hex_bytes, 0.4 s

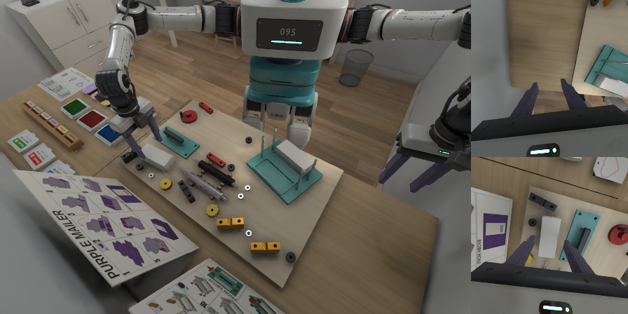R -331 575 478, 0 100 0, 50 0 87, 76. L 382 493 267, 0 100 0, -93 0 37, 60. Base. Camera 681, -4 81 59, 100 5 0

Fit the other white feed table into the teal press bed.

7D07EB93880C7E47FE68B800800800800800800888800800800
